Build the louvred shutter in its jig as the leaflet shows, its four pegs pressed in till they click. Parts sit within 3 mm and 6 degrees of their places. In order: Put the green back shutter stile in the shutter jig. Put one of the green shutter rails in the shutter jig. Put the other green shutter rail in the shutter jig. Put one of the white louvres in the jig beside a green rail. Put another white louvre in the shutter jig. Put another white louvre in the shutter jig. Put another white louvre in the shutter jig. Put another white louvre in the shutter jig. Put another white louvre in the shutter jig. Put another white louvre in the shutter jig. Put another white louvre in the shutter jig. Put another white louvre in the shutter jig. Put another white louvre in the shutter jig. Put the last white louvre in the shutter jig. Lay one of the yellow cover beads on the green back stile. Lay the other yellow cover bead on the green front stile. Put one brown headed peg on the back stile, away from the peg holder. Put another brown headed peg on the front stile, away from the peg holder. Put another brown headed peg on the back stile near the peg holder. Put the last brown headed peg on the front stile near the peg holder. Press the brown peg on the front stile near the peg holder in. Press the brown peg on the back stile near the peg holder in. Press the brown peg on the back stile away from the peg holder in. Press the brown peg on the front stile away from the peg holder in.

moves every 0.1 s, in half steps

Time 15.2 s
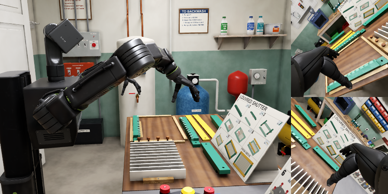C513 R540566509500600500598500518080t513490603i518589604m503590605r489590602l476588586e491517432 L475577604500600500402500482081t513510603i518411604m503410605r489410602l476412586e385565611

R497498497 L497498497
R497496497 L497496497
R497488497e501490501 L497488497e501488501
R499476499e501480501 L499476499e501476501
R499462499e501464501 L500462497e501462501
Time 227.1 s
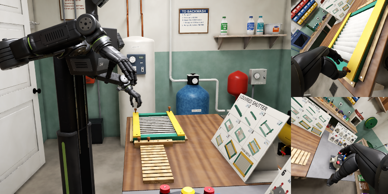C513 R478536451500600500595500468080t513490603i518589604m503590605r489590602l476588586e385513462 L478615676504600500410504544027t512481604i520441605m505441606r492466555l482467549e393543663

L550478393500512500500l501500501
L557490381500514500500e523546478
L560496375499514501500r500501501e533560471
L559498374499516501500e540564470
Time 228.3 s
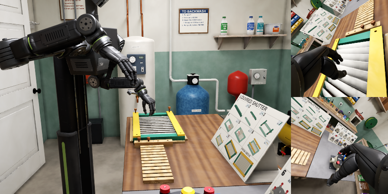C513 R479536451500600500595500468080t513490603i518589604m503590605r489590602l476588586e385513462 L501611613502600500425501566027t512481604i520441605m505441606r492467556l482467550e417566661

L515498360499520501500e583552465
L507500360499520501500e581548460
L498498360499520501500e586544462
L491500361499522501500e587538461
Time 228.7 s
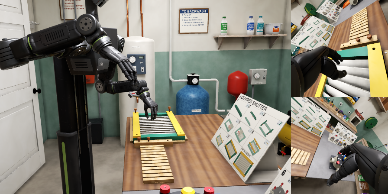C513 R479536450500600500595500468080t513490603i518589604m503590605r489590602l476588586e385513462 L503611590501600500432501574027t512481604i520441605m505441606r492467556l482467550e430574654

L484500363500522503500e587534452
L484510365500520503500e591528454
L485526370499518501500e594522454
L491548390499514501500e586514459
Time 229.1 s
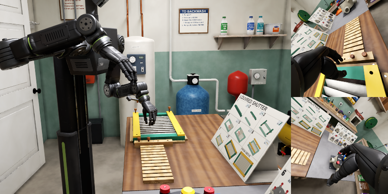C513 R479536450500600500595500468080t513490603i518589604m503590605r489590602l476588586e385513462 L501612568500600501441500581027t512481604i520441605m505441606r492467556l482467550e445579647

L497570416e570508469
L501576446e546504478
L502570473e523502486
L499550490
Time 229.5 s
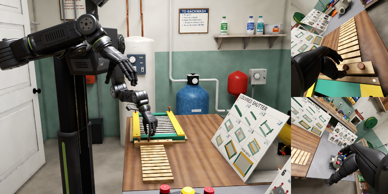C513 R479536450500600500595500468080t513490603i518589604m503590605r489590602l476588586e385513462 L500622556500600501444500583027t512481604i520441605m505441606r492467556l482467550e454581642

hold
L497512503
hold
hold
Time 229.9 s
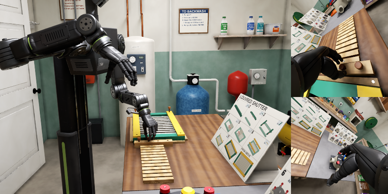C513 R479536450500600500595500468080t513490603i518589604m503590605r489590602l476588586e385513462 L500626555500600500444500583027t512481604i520441605m505441606r492467556l482467550e454581642

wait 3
L497498503
hold
L497498503
hold
hold
Lt500496500i499505500m500506500
hold
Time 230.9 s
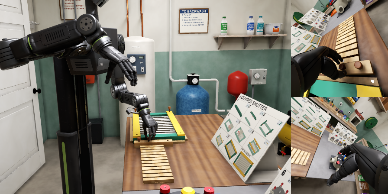C513 R479536450500600500595500468080t513490603i518589604m503590605r489590602l476588586e385513462 L500626556500600500444500583027t512481604i520441605m505441606r492467556l482467550e453581642

Lt500496500i500506500m500506500
Lt500496501i500506500m500506500
Li500506500m500506500
Lt500496500i500506500m500506500
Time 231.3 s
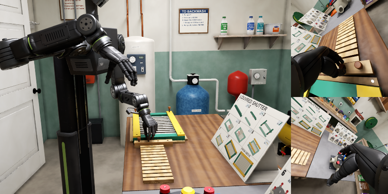C513 R479536450500600500595500468080t513490603i518589604m503590605r489590602l476588586e385513462 L500626556500600500444500583014t513476605i520450606m505450606r492467556l482467550e453581642

Lt500499499i500506499m500501499
Lt500495499i500502500m500502499
Lt501490498i499502499m500504498r500500499l500500499
Lt501487497i499503499m500506498r500500497l500500498
